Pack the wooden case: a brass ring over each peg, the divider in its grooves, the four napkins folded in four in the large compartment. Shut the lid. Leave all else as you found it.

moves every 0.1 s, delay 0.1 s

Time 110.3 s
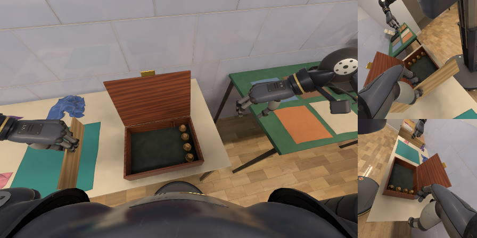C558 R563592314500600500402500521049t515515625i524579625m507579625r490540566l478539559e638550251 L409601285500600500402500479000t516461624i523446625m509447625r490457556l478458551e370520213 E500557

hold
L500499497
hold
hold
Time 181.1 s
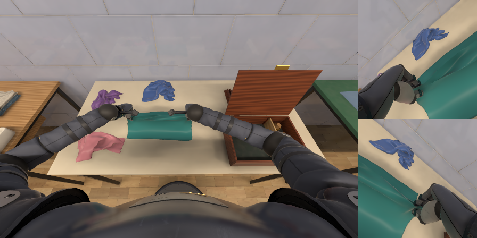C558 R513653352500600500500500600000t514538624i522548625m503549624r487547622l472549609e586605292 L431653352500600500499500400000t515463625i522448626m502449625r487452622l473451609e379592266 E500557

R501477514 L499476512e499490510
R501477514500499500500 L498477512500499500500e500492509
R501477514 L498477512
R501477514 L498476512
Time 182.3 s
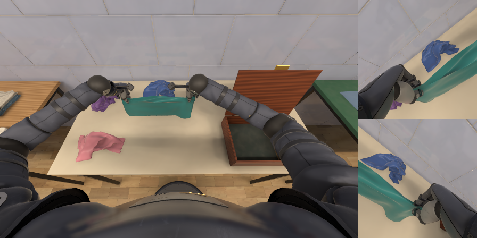C558 R513630366500600499498501600000t514538623i522548625m503549624r487547622l472549609e584593302 L430630364500600500502500400000t515463625i522448626m502449625r487452622l473451609e380585276 E500557

hold
hold
hold
hold
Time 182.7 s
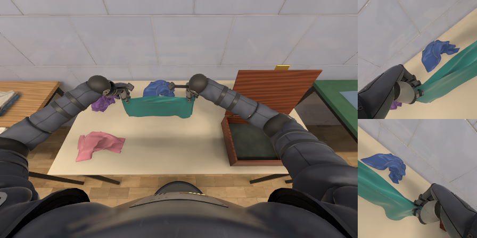C558 R513630366500600499498501600000t514538623i522548625m503549624r487547622l472549609e584593302 L430630364500600500502500400000t515463625i522448626m502449625r487452622l473451609e380585276 E500557

hold
hold
hold
hold
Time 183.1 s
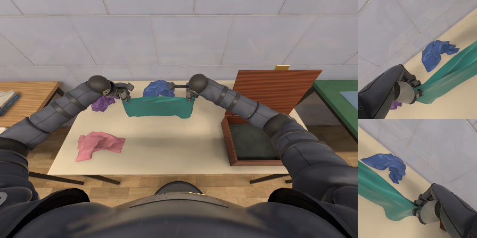C558 R513630366500600500498500600000t514538623i522548625m503549624r487547622l472549609e584593302 L430630364500600500502500400000t515463625i522448626m502449625r487452622l473451609e380585276 E500557

hold
hold
hold
hold
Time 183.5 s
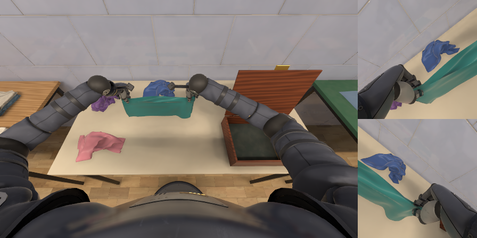C558 R513630366500600500498500600000t514538623i522548625m503549624r487547622l472549609e584593302 L430630364500600500502500400000t515463625i522448626m502449625r487452622l473451609e380585276 E500557

hold
hold
hold
R501505497501500499500 L499504498501500500500
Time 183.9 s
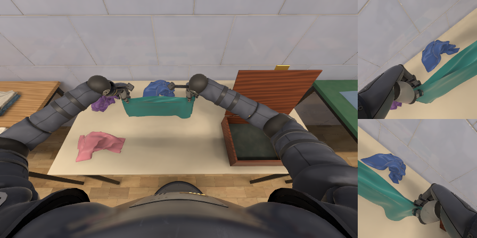C558 R513630366500600500498500600000t514538623i522548625m503549624r487547622l472549609e584593302 L430630364500600500502500400000t515463625i522448626m502449625r487452622l473451609e380585276 E500557

R501510494503500500500 L499509494502500500500
R500516490504500500500 L499516490504499501500
R500520486505500500500 L500521486505499501500
R501524483506500500500 L501523483506500500500
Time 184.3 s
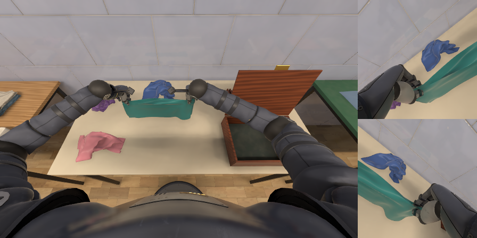C558 R513633364500600503498497600000t514538623i522548625m503549624r487547622l472549609e585596300 L430634362500600503503503400000t515463625i522448626m502449625r487452622l473451609e379586273 E500557

R501524481506500500500 L501523481506500500500
R500522481507500500500 L500523480507500500500
R500522480507500500500 L501522480507500500500
R501522479507500500500 L501521480507500500500
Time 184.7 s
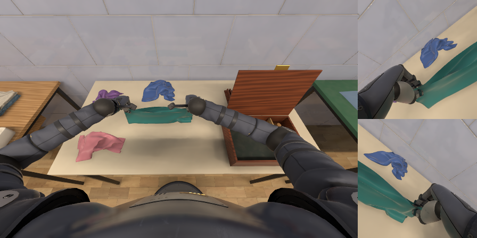C558 R513643357500599513498487599000t514538623i522548625m503549624r487547622l472549609e588602293 L431643355500599512503512401000t515463625i522448626m502449626r487452622l473451609e377590264 E500557

R501521479507500500500e507511483 L500521480507500500500
R500520479507500500500 L500520479507500500500
R501520479508500500500 L500520478508500500500
R501518477508500500500 L500519477508500500500e499506478
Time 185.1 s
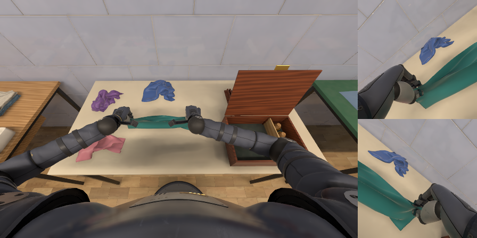C558 R513653348500597523498477597000t514538623i522548625m503549624r487547622l472549609e591608285 L431653346500597523503523403000t515463625i522448626m502449626r487452622l473451609e376593255 E500557

R501517476508500500500 L501517476508500501500e499505479
R501517476508500500500 L500516476509500501500
R501517475509500500500 L500516476509500500500
R501516475509500500500 L500516475508500500500
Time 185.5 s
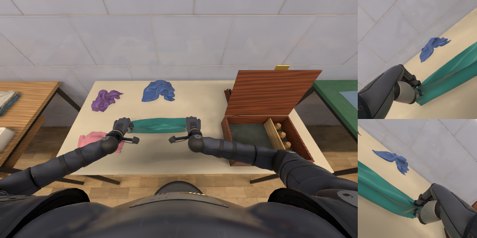C558 R514660338500594535498465594000t514538623i522548625m503549624r487547622l472549609e592613276 L431660336499594535503535406000t515463625i522448626m502449626r487452622l473451609e376596245 E500557

R501515475509500500500e502508483 L501515475509500500500
R501514475508500500500 L500514475509500500500
R501513476507500501500 L500513477508500501500i497523489
R500510481506500501500 L500509482506500501500
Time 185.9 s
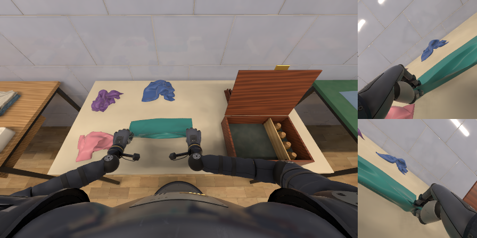C558 R514666328499588547498453588000t514538624i522548625m503549624r487547622l472549609e593617268 L432667326499588547503547412000t515463625i522448626m502449626r487452622l473451609e378599234 E500557

R500506488504500500500 L500506488504500500500
R500503495502500500500 L500503494
hold
R500500500
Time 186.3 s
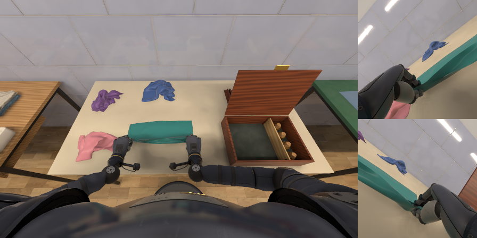C558 R514669322499585553498447585000t514538623i522547625m503549624r487547622l472549609e592620264 L432669320499585553502553415000t515463625i522448626m502449626r487452622l473451609e380601229 E500557

hold
Rt506533484 L500500500t505464482i497522490
Rt504526489i498487494m501496498r500502500l500502500 Lt503471487i498517493m502507496r500499500l499498501
Rt502512497i499499499m501502500r500506500l499505500 Lt501486495i499506497m502500498r500495500l499494501
Rt502501500i500508501m501506501r500508500l500506500 Lt500497499i500495500m501496499r500492500l500492500
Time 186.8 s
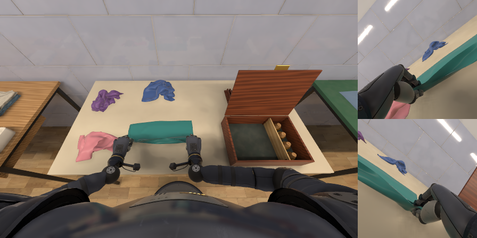C558 R514669322499585553498447585000t513538624i521548625m503549624r487547622l472549609e592620264 L432669320499585553502553415000t515463625i521448626m502449626r487452622l472451609e380601229 E500557

R501500500t502500501i501508501m500506501r500507500l501506500 Lt500499500i502494500m501496500
Rt502499501i500505500l500505500 Li501499498m501497500l500496500
Rt501496500i500504499m500504500r500504500l500505500 Lt500503500i500498498m501496500r500496500l500496500
Rt500497500l500504500 L500499500i500499500m500498500
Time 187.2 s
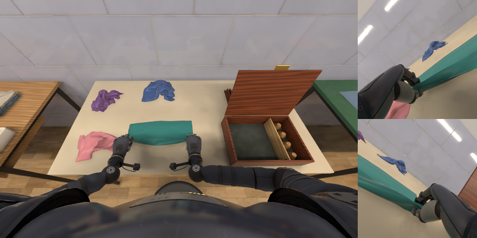C558 R514669322499585553498447585003t515538625i521556626m504556626r487556622l472557609e593619264 L432669320499585553502553415003t515462625i521444625m504444625r487444622l472443609e379601229 E500557

R500499500i500501500
hold
Rt500497500i500502500m500502500r500503500l500503500 Lt500503500i500498500m500497500r500497500l500497500
hold
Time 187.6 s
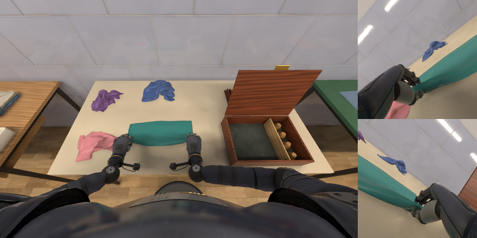C558 R514669322499585553498447585007t515536624i521558625m504558625r487558622l472560609e593619264 L432669320499585553502553415007t515464624i521442626m504442625r487441622l472440609e379600229 E500557

R500499500t500498500i500502500m500502500r500502500 L500499500
hold
Rt500497500i500503500m500503500r500503500l500503500 Lt500503500i500497500m500497500r500498500l500497500
Ri500503500
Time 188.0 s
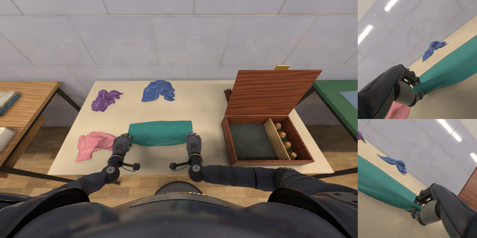C558 R514669322499585553498447585012t515533624i521560625m504561625r487561622l472563609e593619264 L432669320499585553502553415012t515467624i521440626m504439625r487439622l472437609e379600229 E500557

R500499500r500502500 L500499500m500498500
hold
Rt500497500i500503500m500503500r500503500l500503500 Lt500503500i500497500m500497500r500497500l500497500
hold
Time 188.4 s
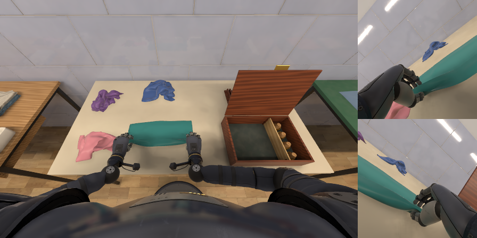C558 R514669322499585553498447585018t515530624i521563625m504563625r487564622l472566609e593619264 L432669320499585553502553415018t515469624i521437626m504437625r487437622l472435609e379600229 E500557

R500499500t500498500r500502500l500502500 L500499500m500498500
hold
Rt500497500i500503500m500503500r500503500l500503500 Lt500503500i500497500m500497500r500497500l500497500
hold
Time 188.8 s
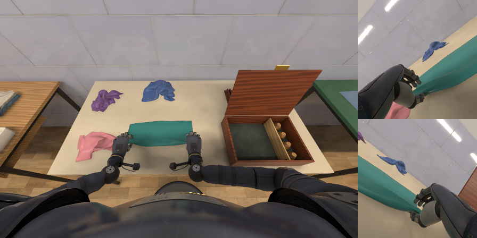C558 R514668322499585553498447585023t515528624i521566625m504566625r487566622l472568609e593619264 L432668320499585553502553415023t515472624i521434626m504434625r487434622l472432609e379600229 E500557

Rr500502500 L500499500m500498500
R500499500
Rt500497500i500503500m500503500r500503500l500503500 Lt501503500i500497500m500497500r500497500l500497500
R500499499 L500499499
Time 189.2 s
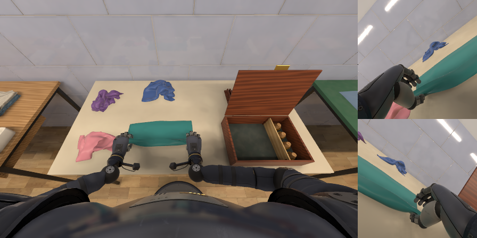C558 R514668322499585553498447585028t515525624i521569625m504569625r487569622l472571609e593619264 L432668320499585553502553415028t514475624i521431626m504431625r487431622l472429609e379600229 E500557

R501499498t500496500i500503500m500504500r500504500l500503500 L500499498t500504500i500497500m500497500r500496500l500496500
R501499494i500502500m500502500r500502500 L500499494m500498500
R501499490i500502500m500502500r500502500l500502500 L500498490t500502500i500498500m500498500r500498500
R501498486 L499497486
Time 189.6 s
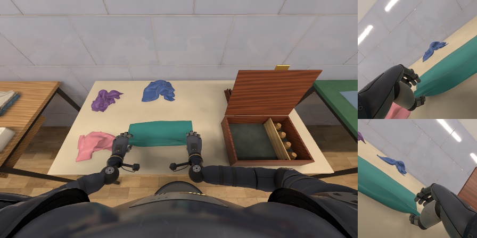C558 R514668321499585553498447585036t515521624i521572625m504573625r487573622l472574609e593619263 L431668319499585553502553415035t515478624i521428626m504428625r487427622l472425609e379599228 E500557

R502497483t500498500i500502500m500501500r500501500l500502500e504499495 L499497482t500502500i500498500m500498500r500499500l501499500
R502496481499499500500i500501500m500501500e506498496 L499496482500501500500m500499500
R503494483499498499500t501498500i500502500m500502500r500502500l500502500 L499495483499502500500t500502500i500498500m500498500r500498499l500498500
R506491486497496499500 L497491486496504501500
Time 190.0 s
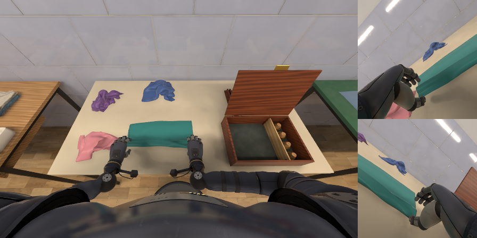C558 R515666313498585552497448585039t514520624i521574625m504574625r487574622l472577609e596619260 L431666311499585553501553415040t515480624i521426626m504426625r487426622l473424609e376594225 E500557

R507486491494494499500t500498500i500502500m500502500r500502500l500502500 L496486491494506501500t500502500i500498500m500498500r500497500l500497500
R509482496492491499500t500498500 L496482495493509501500l500498500
R510480498492490498500t500497500i500502500m500502500r500502500l501502500 L496480498492510501500t500503500i500498500m500498500r500498500l500498500
R510479499491489498500t500498500 L495478499491511502500
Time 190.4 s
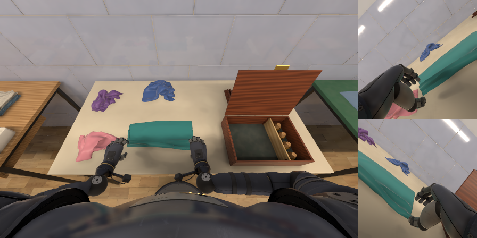C558 R519660309495590544487456589044t515518624i521576625m504576625r487577622l472579609e606612261 L430660307503590544491544411044t515482624i521424626m504424625r487423622l472421609e368581229 E500557

R510478499491489498500t500498500i500502500m500502500r500503500l500502500 L495478499490511502500t500503500i500498500m500498500r500498500l500498500
R510478499491489499500e524471512 L496479498490511501500
R510480499491490499500t500498500i500502500m500502500l500502500 L496480498492510501500i500498500m500498500l500498500
R507485499493492499500 L497484499494508501500m500499500
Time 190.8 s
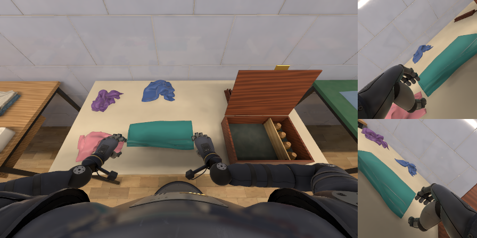C558 R523651308491595530471469590048t515515624i521578625m504578625r487579622l472581609e616600266 L428651306507595530476531408049t515485624i521422626m504422625r487421622l472419609e362562237 E500557

R504489500496495499500t500499500 L498489500496505500500
R502494500 L499495500498502500500
R501499500499499500500
hold
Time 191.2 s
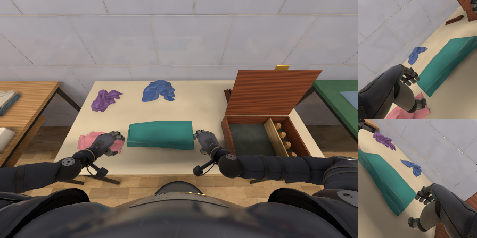C558 R524647308491597524465474590050t515514624i521579625m504580625r487580622l473582609e618596267 L427647305508597525469526408050t515485624i521421626m504421625r487421622l472418609e362556238 E500557

R500500500 L500500500
hold
L501503503498498500500
L502507508497496501500t501498500i500501500l500501500
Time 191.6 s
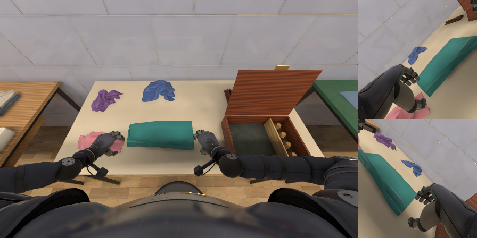C558 R524647308490597524464474590050t515514624i521579625m504580625r487580622l473582609e618596267 L427647305508597524470526408050t515485624i521421626m504421625r487421622l472418609e362556238 E500557

L503511515495493501500t500499500m500501500
L505515519493491501500t500499500r501501500l500501500
L506517521492490501500i500501500
L506518522492489501500r500502500l500501500
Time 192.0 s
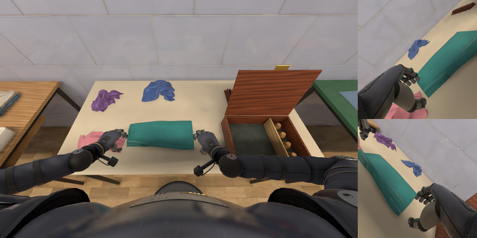C558 R524647308491597524464474590050t515514624i521579625m504580625r487580622l473582609e619596267 L429654313504599515482516403048t515484624i521422626m504422625r488421622l472419609e365573238 E500557

L506518522492489502500t501494500i499503500m500502500r500501500
L506518520492490502500t500498500i500502500r500501500l500502500
L506517518493491501500t500494499i500504499m500502499e515528517
L505516515494493501500t500502500i500500499m500501500
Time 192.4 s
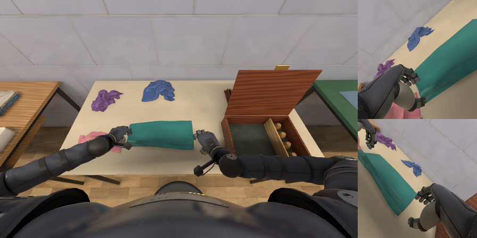C558 R524647308491597524464474590050t515514624i521579625m504580625r487580622l473582609e618596267 L431661321501600504496505400043t515481624i521424626m504423625r488423622l472421609e370586242 E500557

L503513510496495501500i500499500
L501512505
L500511502500499500500
L500510500
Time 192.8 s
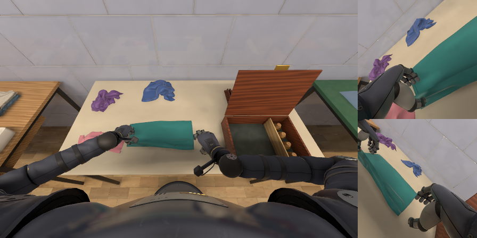C558 R524647307490597524464474590050t515514624i521579625m504580625r487580622l473582609e618596267 L432667324500600499502499400044t515483624i521423625m504424625r488423622l472421609e375594247 E500557

L500509500
L500510500
L500510500
L500509500
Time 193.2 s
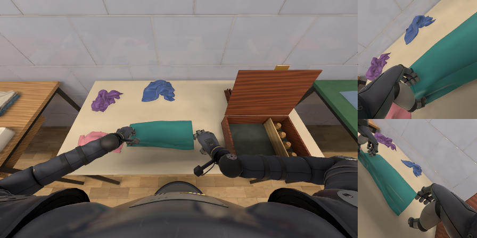C558 R524647308490597524464474590050t515514624i521579625m504580625r487580622l473582609e618596267 L432671324500600499502499400044t515483624i521423625m504424625r488423622l472421609e377596247 E500557

L500507500
L500504500
Lm500499500
L500503499
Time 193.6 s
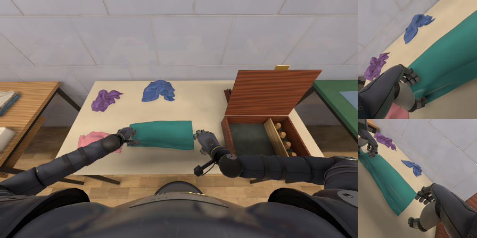C558 R524647308490597524464474590050t515514624i521579625m504580625r487580622l473582609e618596267 L432673325500600500502500400044t515483624i521424625m504425625r488423622l472421609e377598247 E500557

hold
Lm500498501
Lt500502500i500497500m500496501r500498500l500498500
hold
Lt500505500i500494500m501493501r500497500l500496500
L500503499m501493501
Lt500504500i500495500m500493501r500498500
L500503499m500494501
